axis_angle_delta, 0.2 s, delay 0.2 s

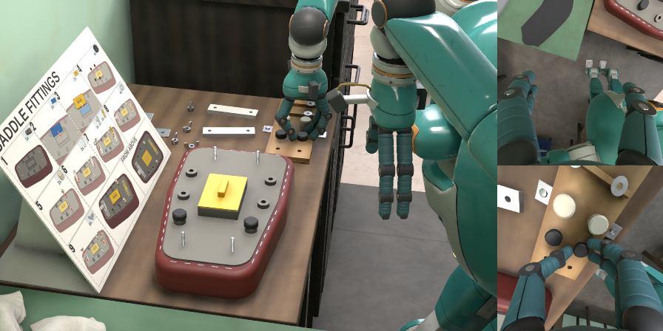R 334 -280 31, 1 -1 -100, -96 -28 0, 21, tips 0 -20 146, 12 18 147, -12 19 146. L 301 250 291, 0 0 -100, 0 -100 0, 126, tips 0 75 145, 12 -74 147, -12 -74 147. Base. Camera 543 1144 912, -6 -83 -56, -100 6 1

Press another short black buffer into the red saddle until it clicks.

right position: 0.0 -0.1 -0.1; gripper: 0.1; thumb: 0.0 0.9 -0.3; index: 0.0 -0.6 -0.2; middle: 0.0 -0.6 -0.1
left position: 0.0 0.0 0.0
base: 0.0 0.0 0.0
